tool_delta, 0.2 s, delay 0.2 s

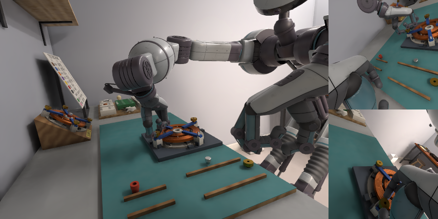R -45 242 599, 2 100 -1, 46 0 89, 13, tips 24 35 133, 26 82 135, 9 54 92. L 188 187 315, 0 100 0, 98 0 -20, 17, tips 24 -32 133, 26 -84 135, 9 -54 93. Base. Camera 313, -2 25 97, 100 9 0

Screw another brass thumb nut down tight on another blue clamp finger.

R501502501499502485499t500500500i500500500m500500500 L500500501500500500499t500500500i500500500m500500499 B500500500
